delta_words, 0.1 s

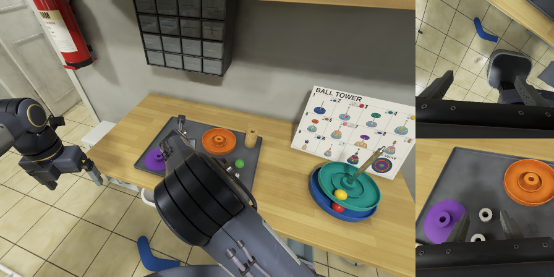R -95 562 520, 0 75 66, 100 0 0, 54. L -354 441 272, 0 100 0, 100 0 10, 110. Base. Head 0 45. Camera 691, 0 71 71, 100 0 0

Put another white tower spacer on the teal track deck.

R left 2 down 33 away 11 ccw 1 L right 0 B500500500 E501500
